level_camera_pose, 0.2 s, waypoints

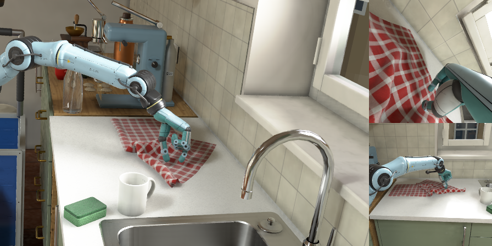R 44 676 1538, 5 94 -33, 99 0 15, 15, tips 18 33 148, 18 79 149, 8 52 89, -12 48 78, -26 47 71. Camera 711, 4 34 94, 99 -11 0
R511669634505594467599500515015t500500500i500500500m500500500r500500500l500500500

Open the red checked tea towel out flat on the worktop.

R511674634505594466599500515015m499500500r500500501l501500500
